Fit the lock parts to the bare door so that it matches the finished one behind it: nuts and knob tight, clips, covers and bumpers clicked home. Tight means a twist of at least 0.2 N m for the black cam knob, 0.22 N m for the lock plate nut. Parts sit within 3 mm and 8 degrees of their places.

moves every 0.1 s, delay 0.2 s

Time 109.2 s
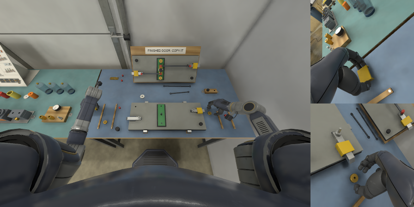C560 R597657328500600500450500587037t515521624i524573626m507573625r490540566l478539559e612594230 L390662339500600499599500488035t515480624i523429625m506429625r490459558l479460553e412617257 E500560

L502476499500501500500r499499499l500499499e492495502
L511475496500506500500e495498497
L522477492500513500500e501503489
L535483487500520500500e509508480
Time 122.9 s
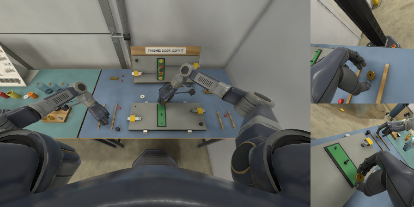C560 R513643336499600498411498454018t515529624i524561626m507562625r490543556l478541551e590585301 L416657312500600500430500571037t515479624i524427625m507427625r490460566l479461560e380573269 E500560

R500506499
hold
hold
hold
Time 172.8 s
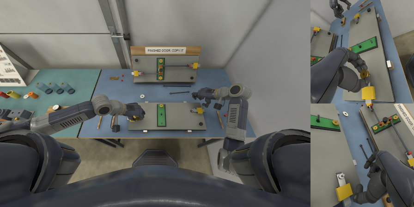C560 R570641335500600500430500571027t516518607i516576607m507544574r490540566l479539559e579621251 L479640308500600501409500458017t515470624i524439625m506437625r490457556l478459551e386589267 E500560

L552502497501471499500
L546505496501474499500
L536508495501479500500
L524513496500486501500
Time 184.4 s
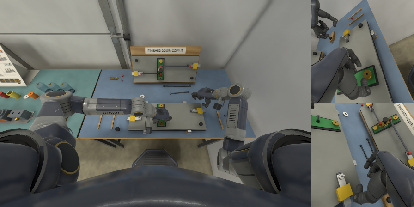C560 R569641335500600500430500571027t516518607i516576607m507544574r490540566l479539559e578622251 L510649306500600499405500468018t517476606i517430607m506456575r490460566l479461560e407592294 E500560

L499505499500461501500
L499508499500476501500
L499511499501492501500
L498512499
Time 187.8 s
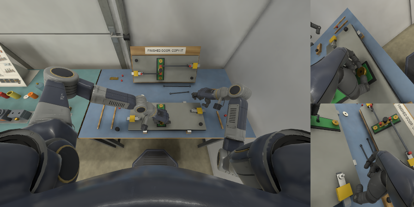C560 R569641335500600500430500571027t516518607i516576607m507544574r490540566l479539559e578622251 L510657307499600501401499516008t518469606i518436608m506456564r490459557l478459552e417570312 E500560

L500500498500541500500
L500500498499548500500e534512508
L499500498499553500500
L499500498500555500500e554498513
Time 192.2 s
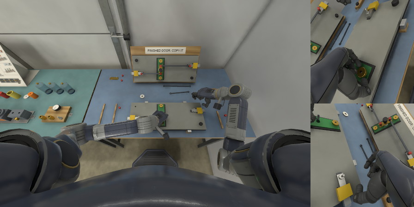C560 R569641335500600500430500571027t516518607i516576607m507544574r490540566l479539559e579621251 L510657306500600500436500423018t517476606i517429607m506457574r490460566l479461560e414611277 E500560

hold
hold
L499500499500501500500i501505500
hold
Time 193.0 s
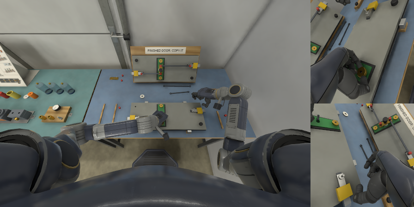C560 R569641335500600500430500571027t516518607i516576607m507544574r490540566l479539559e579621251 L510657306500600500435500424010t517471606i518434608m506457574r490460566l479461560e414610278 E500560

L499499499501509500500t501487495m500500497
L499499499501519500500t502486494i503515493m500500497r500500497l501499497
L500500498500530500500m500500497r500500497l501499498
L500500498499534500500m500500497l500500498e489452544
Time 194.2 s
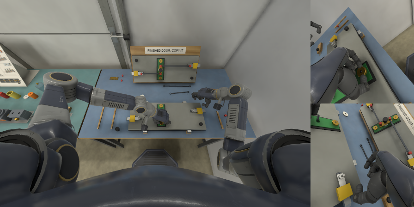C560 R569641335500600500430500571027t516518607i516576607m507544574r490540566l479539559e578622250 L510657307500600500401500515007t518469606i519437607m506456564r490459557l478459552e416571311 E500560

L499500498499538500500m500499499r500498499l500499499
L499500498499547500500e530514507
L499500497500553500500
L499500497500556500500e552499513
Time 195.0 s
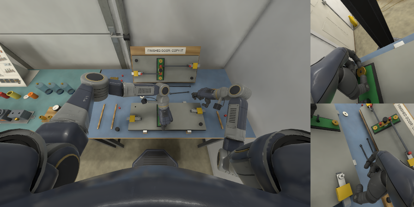C560 R569641335500600500430500571027t516518607i516576607m507544574r490540566l479539559e578622250 L511657306501600500501500600008t518469606i519437607m506455562r490457556l478458550e447576316 E500560

L497500498501557500500
L497500498501552500500e537489495
L497499499501531501500
hold
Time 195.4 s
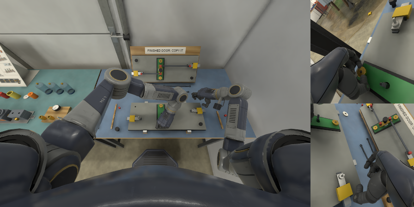C560 R569641335500600500430500571027t516518607i516576607m507544574r490540566l479539559e578621251 L511657305501600499575500566008t518469606i519437607m506455562r490457556l478458550e466571315 E500560

hold
Lt501490496i501511495
L498500499500498499500t500497499i500503499
L498499499500493499500t500501500i500499500
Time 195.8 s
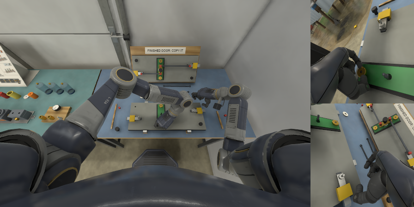C560 R569641335500600500430500571027t516518607i516576607m507544574r490540566l479539559e578621251 L510657305499600499581501559008t518469606i519437608m506455562r490457556l478458550e469571314 E500560

L498499499500486500500t500502500i500498500
L498499500501475500500t500504501i500497500
L498500500501464500500t500504500i500496500m500500501e475506504
L499500499500453499500t500506501i499495500m500501505r500501502l500501501
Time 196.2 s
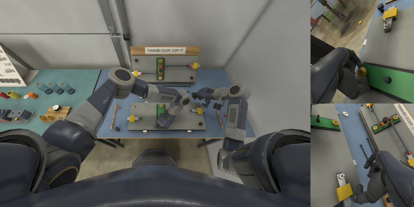C560 R569641335500600500430500571027t516518607i516576607m507544574r490540566l479539559e578621251 L510657305499600500567501574012t518472607i519434608m506455562r490457556l478458550e465572315 E500560

L499500500500446499500t500505500m500501506r500502506l501502505e453510503
L499500501500443499500t499502499m500500506r500502505l501503505
L499500500500442500500t499499499i499500500m500500506r500502507l501502506e442508495
L499499500500442500500m500500505l500500503
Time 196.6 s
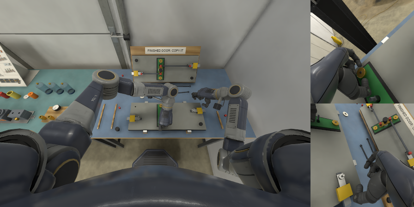C560 R569641335500600500430500571027t516518607i516576607m507544574r490540566l479539559e578621250 L510657306500600500496500600020t518478607i518430608m506456568r490459560l479460554e446576316 E500560

L499499500501443499500m500501504r500501504l500500503e445502487
L499499500501447499500r500500502
L499498500501452499500e464491490
L499499499500460499500m500500501l501500501
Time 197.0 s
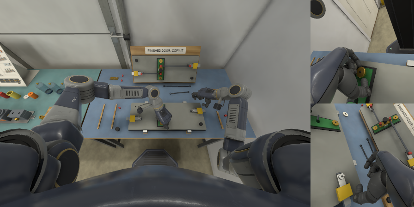C560 R569641335500600500430500571027t516518607i516576607m507544574r490540566l479539559e578622250 L511657306499600500422499563018t517476606i517430608m506456574r490460565l478461558e423577311 E500560

L499499499500468499500r500500501e490480502
L499500499500473500500e496482504
L499499498500475500500e491500496
L499499497500476500500
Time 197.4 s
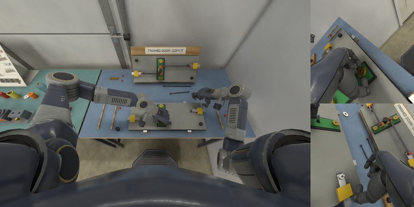C560 R569641335500600500430500571027t516518607i516576607m507544574r490540566l479539559e578622251 L510657307500600500401500515018t517476606i517430608m506456574r490460566l479461559e416570311 E500560

L500499498500475500500
L499500499500473500500
L499500500501470500500
L499500500501465500500
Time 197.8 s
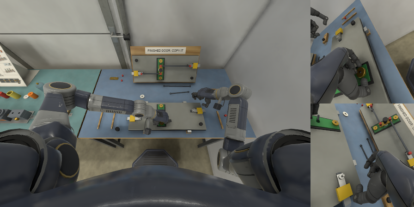C560 R569641335500600500430500571027t516518607i516576607m507544574r490540566l479539559e579621251 L510657306500600499403500477018t517476606i517430608m506456574r490460566l479461559e409584301 E500560

L499499500501459500500
L500499500501452501500e527556447
L500500499501448501500
L500500499501448501500
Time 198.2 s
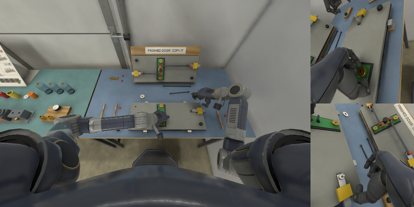C560 R569641335500600500430500571027t516518607i516576607m507544574r490540566l479539559e579621251 L510657306501600500434500425018t517476606i517430608m506456574r490460566l479461559e414610279 E500560

L499502498500457501500
L498503496500477502500
hold
hold
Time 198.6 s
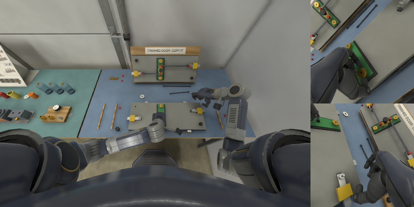C560 R569641336500600500430500571027t516518607i516576607m507544574r490540566l479539559e578621251 L509657306500600500488500401018t517476606i517430608m506456574r490460566l479461559e431623261 E500560

hold
hold
Lt500498500i500503500
Lt501495500i501505500
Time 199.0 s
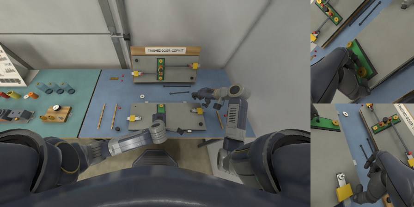C560 R569641335500600500430500571027t516518607i516576607m507544574r490540566l479539559e579621251 L510657306499600500488500401018t517476606i517430608m506456574r490460566l479461559e432623260 E500560

Li501505500
Li501505500
L499500499500501499500t500498500i500501500
hold
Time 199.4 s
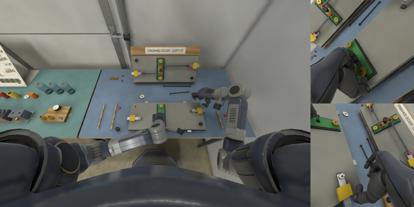C560 R569641335500600500430500571027t516518607i516576607m507544574r490540566l479539559e578621251 L510657306499600500488500401011t518472606i518435608m506456574r490460566l479461559e432623261 E500560

Lt500498498i501506497m500500499r500500499
L499499499500501500500t501492496i502512494m500500497r500500497l500500498
L500499500500506500500t501488494i503516492
L500499499500513500500t501488495m500500497r500500497l501500497
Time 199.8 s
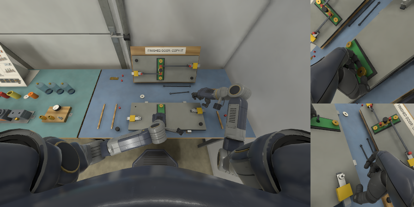C560 R569641335500600500430500571027t516518607i516576607m507544574r490540566l479539559e578621251 L509657306500600500487500401009t518470606i518436607m506456573r490460565l479461559e431623261 E500560

L500499499500523500500t501486494i503515493m500500497r500500497
L500499499500533500500i502515493m500500497r500500497l501500498
L500499499500542500500m500500497r500500497l500500498
L500500499499547500500m500500497r500500497l500500498e463455548
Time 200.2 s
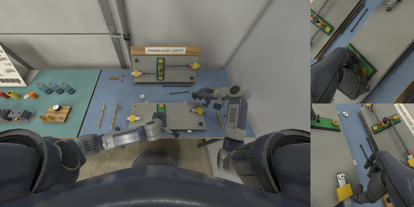C560 R569641335500600500430500571027t516518607i516576607m507544574r490540566l479539559e579621251 L510658307499600500455500411008t517470606i521438608m506456569r490460562l480461556e420616271 E500560

L500500499499543499500
L500500499500537499500m500500497r500499497l500499498e485449547
L499500498500532499500
L499500498499528500500m500500497l500499498
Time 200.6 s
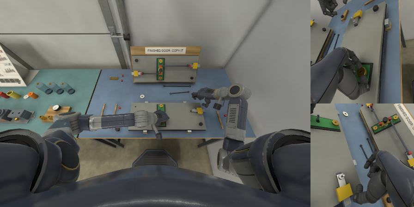C560 R569641335500600500430500571027t516518607i516576607m507544574r490540566l479539559e578621251 L510657306500600501410500456008t518469606i518437608m506456566r491460559l479460554e409596292 E500560

L499500498499525500500
L499500498500524500500m500499498r499499499l500499499
L499500499500524500500e519464524
L499500499500523500500e512485511
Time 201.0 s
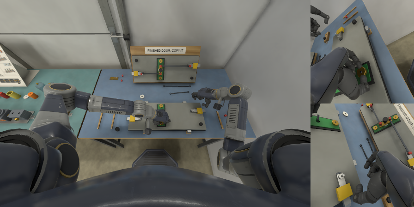C560 R569641335500600500430500571027t516518607i516576607m507544574r490540566l479539559e578622250 L510657306500600500400500495008t518469606i518437608m506456563r490459557l479459552e413574308 E500560

L499500499501526500500r500498499e504512498
L499500499500531500500
L499500498499537500500
L499500498500544500500
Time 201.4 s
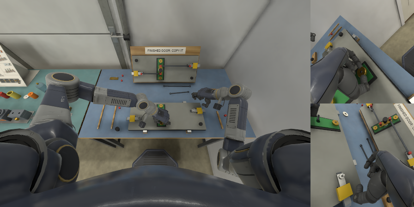C560 R569641335500600500430500571027t516518607i516576607m507544574r490540566l479539559e578622251 L510657307500600500406500534008t518469606i518437608m506455563r490457556l478459551e417575310 E500560

L499500498500550500500
L499500498500554500500e550501514
L499500498500556501500
L499500498500556501500e559492510
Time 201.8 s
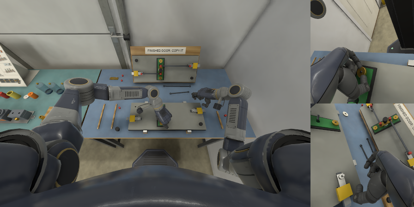C560 R569641335500600500430500571027t516518607i516576607m507544574r490540566l479539559e578621251 L511657306501600500453500588008t518469606i518437608m506455563r490457556l478459551e432579313 E500560

L498500498500555500500
L498500498500555500500e552491500
L498500498500555500500e550487498
L497500498500555500500
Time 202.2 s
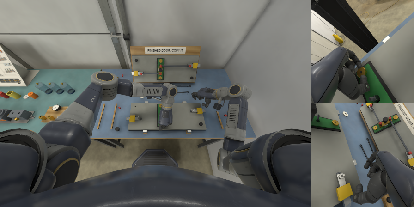C560 R569641335500600500430500571027t516518607i516576607m507544574r490540566l479539559e578621251 L511657306500600500535500594008t518469606i518437608m506455563r490457556l478459551e456576316 E500560

L498499499500540500500
L498499499500517500500
L498500499501504500500
hold
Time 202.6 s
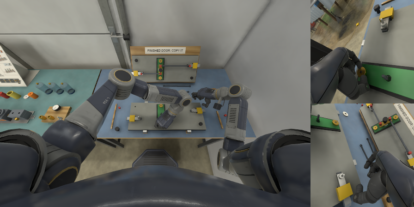C560 R569641335500600500430500571027t516518607i516576607m507544574r490540566l479539559e578621251 L510657305500600499580501560008t518469606i518437608m506455563r490457556l478459551e467572315 E500560

Lt501487495
L498499499500499500500t500494498i501508497
Lt500501500i500501500
L499500499500495499500t500501500i500499500
L499499499500489499500t500503500i500497499e495499502
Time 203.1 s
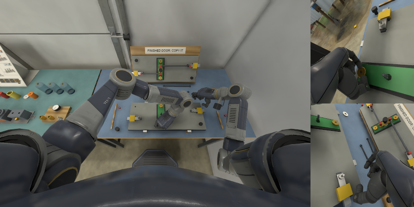C560 R569641335500600500430500571027t516518607i516576607m507544574r490540566l479539559e578621251 L510657305499600500581501559009t518470607i518437608m506455563r490457556l478459551e468572314 E500560

L499499499500480500500t500504501i500496499
L499499500500469500500t499506500i499494499m500501503r500501502l500501502
L499500500500459499500t499505499m500501507r500501504l501503503e468510503
L499500500500451499500t499502499m500502507r500503505l500502505e459508503
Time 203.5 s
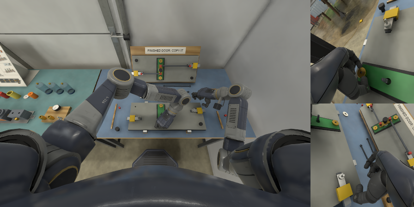C560 R569641335500600500430500571027t516518607i516576607m507544574r490540566l479539559e578621251 L510657305500600500565501576014t518474607i518433608m506455563r490457556l478459551e462574315 E500560

L499500499500446500500m500501507r500501506
L499499499500445500500t500499500m500500505r500500504l500500502e446510496
L500499500500445499500m500499504r500499503l501500502
L499499500500445499500r500500502e445506488
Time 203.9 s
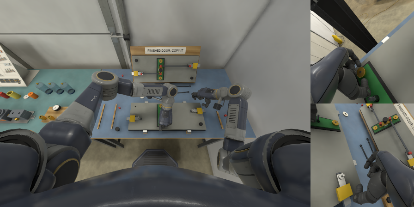C560 R569641335500600500430500571027t516518607i516576607m507544574r490540566l479539559e578621250 L511657306500600500494500600019t517477606i517429607m506457571r490460562l478461556e442578315 E500560

L499499500500446500500i500501500r500500502
L498500500501448500500l500500502e457496487
L499500499501454499500r500501501
L499499499500464499500r500501501e481484498
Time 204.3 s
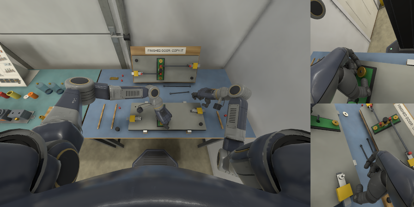C560 R569641335500600500430500571027t516518607i516576607m507544574r490540566l479539559e578622251 L511657307499600500422500563019t517477606i517430607m506456574r490459565l479461558e420579310 E500560

L499499498500470500500e489486500
L499499498500471500500e488502493
L499499497500472500500
L499500497500472500500e484536473
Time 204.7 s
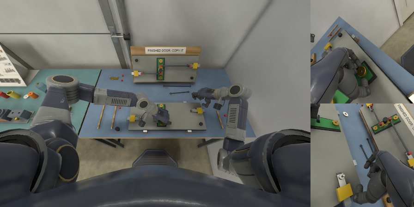C560 R569641335500600500430500571027t516518607i516576607m507544574r490540566l479539559e578622251 L510657307500600500401500514018t517476606i517430607m506456574r490460566l479461559e413575308 E500560

L499500499500470500500
L499500500501467500500
L499500500501463500500
L500500501501468500500
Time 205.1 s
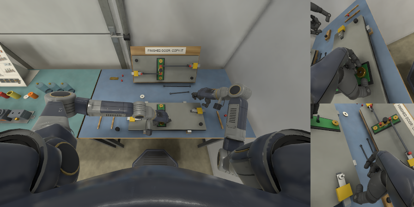C560 R569641335500600500430500571027t516518607i516576607m507544574r490540566l479539559e579622251 L510657306500600499405500469018t517476606i517430607m506456574r490460566l479461559e408595293 E500560

L500500501501483501500
hold
hold
hold
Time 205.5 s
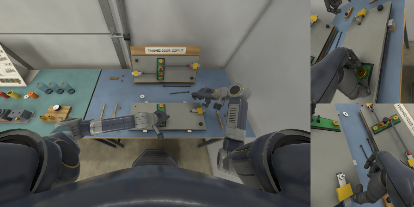C560 R569641335500600500430500571027t516518607i516576607m507544574r490540566l479539559e578621251 L510657307500600500422500437018t517476606i517430607m506456574r490460566l479461559e411607281 E500560

hold
Lt500497500i500503500
Lt501495500i501505500
hold
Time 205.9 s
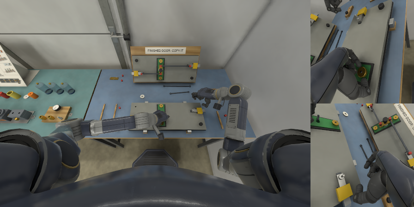C560 R569641335500600500430500571027t516518607i516576607m507544574r490540566l479539559e578621251 L510657307500600500422500438017t517476606i517431607m506456574r490460566l479461559e411607281 E500560

L499500499500501500500i500505500
Lt500498500i500505500
Li500499500
Lt500500499i501502499
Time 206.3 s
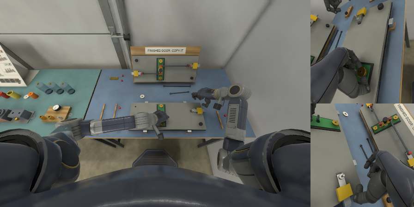C560 R569641335500600500430500571027t516518607i516576607m507544574r490540566l479539559e578621251 L510657306500600500421500438011t518471607i518435608m506456574r490460566l479461559e410606281 E500560

L499500498500501500500t500494497i501508496m500500498r500500498l500499498
L499500499500506500500t501489495i502514494m500500497r500500497l501500497
L500500499500513500500t501487494i503515492m500500497l501499497e493482519
L500500498500524500500t501486494i503516492m500500497r500500497l501499498
L499500498500532500500m500500497r500500497l501500498
L499499498500531499500m500500497l500500498
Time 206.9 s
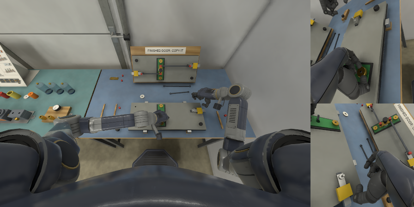C560 R569641335500600500430500571027t516518607i516576607m507544574r490540566l479539559e578621251 L510658307499600500413500450008t518470605i518437607m506456571r490460563l479460556e408598290 E500560

L499499498499527499500i503515493m500500497r500500497l500500498
L499500497499525500500
L499500498500524500500m500500497r500499497l500499498
L499500499501524500500e513483513
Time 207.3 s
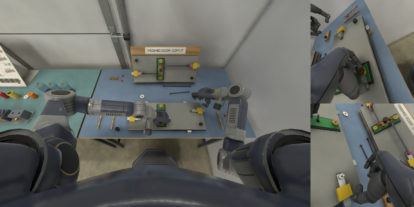C560 R569641335500600500430500571027t516518607i516576607m507544574r490540566l479539559e578622250 L510657306500600500400500493007t518469606i518437607m507456567r490460560l479460554e412576307 E500560

L499500499500525500500t502487494m500500497l500499498e504511498
L499500498500530500500i502516492m500499498r499499498
L499500498499537499500
L499500498499543500500
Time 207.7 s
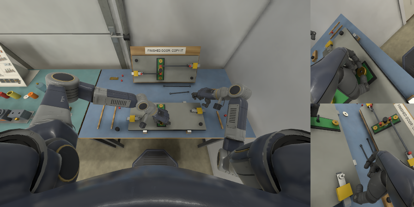C560 R569641335500600500430500571027t516518607i516576607m507544574r490540566l479539559e578622251 L510658307499600500405499530008t518469606i518437607m507456564r491459558l479459552e417576310 E500560

L499500498500549500500e539505512
L499500498500553500500m500500499r500498499l500499499
L499500497500554500500e554495513
L499500497500554500500
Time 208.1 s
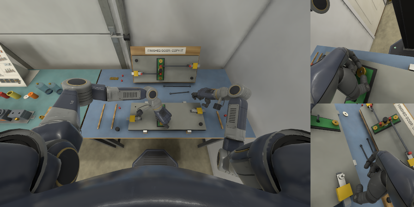C560 R569641335500600500430500571027t516518607i516576607m507544574r490540566l479539559e578622250 L511658306500600500445500583008t518469606i518437607m507455563r490459556l478459551e433579313 E500560

L498500498500554500500e555491505
L498500498500554500500
L498499498500554500500e547490497
L498499498500541500500
